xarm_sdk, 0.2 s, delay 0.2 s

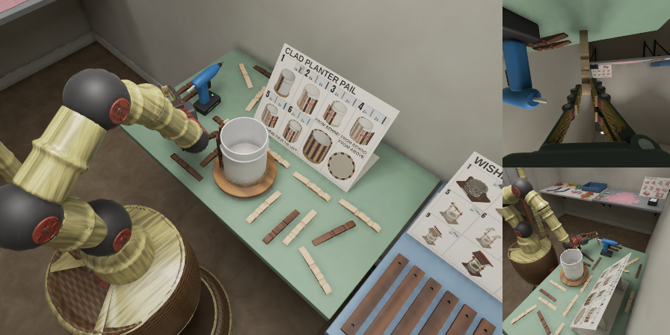R 461 344 132, 32 93 -19, -94 33 1, 19. Base. Camera 23 -472 1001, 40 38 -83, 69 -72 0
arm.set_servo_cartesian([461.4, 343.8, 132.4, 177.2, 78.9, -112.1])
arm.set_gripper_position(121)
base.move(0.0, 0.0, 0.0)

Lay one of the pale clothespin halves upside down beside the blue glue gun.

arm.set_servo_cartesian([444.3, 298.2, 100.1, 179.2, 62.3, -110.2])
arm.set_gripper_position(113)
base.move(0.1, 0.0, 0.0)
